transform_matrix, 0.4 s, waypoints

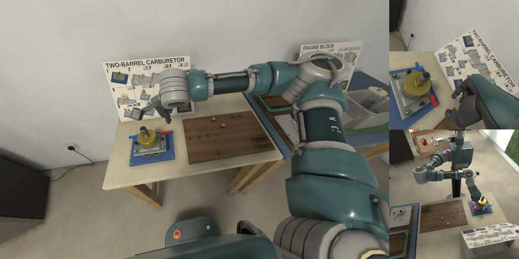R 491 38 172, 7 -6 -100, 86 50 3, 14, tips 15 26 125, 15 67 126, 7 43 74, -10 41 66, -21 39 59. Base. Head -10 52. Camera 128 -16 547, 60 -11 -79, -17 -98 0
matrix: -0.500 0.863 0.073 0.491 0.861 0.504 -0.063 0.038 -0.091 0.031 -0.995 0.172; gripper: 0.014; thumb: 0.015 0.026 0.125; index: 0.015 0.067 0.126; middle: 0.007 0.043 0.074; ring: -0.010 0.041 0.066; little: -0.021 0.039 0.059
base: 0.000 0.000 0.000
head: -0.175 0.908

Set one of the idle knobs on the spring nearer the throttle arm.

matrix: -0.504 0.863 0.047 0.546 0.862 0.505 -0.034 -0.094 -0.053 0.024 -0.998 0.130; gripper: 0.015; middle: 0.007 0.044 0.073; little: -0.021 0.039 0.060
